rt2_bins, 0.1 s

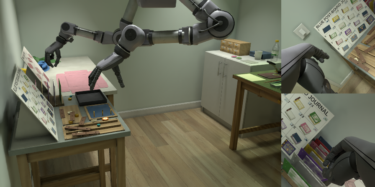R 554 -247 219, 0 0 -100, 87 49 0, 3, tips 16 40 122, 21 59 124, 5 57 123, -11 41 65, -27 38 59. L 217 314 266, 0 0 -100, -100 0 0, 96, tips 15 12 123, 26 -105 124, 5 -106 125, -16 -106 122, -40 -102 103. Base. Camera 161 1346 595, -7 -94 -33, -100 7 0

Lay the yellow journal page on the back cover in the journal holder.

0 135 127 125 128 126 122 229 127 121 131 128 131 130 128 132 130 128 128 129 128 128 129 128 128 128 128 128 128 0 128 128 128 128 128 128 128 128 128 128 128 128 128 128 128 128 128 128
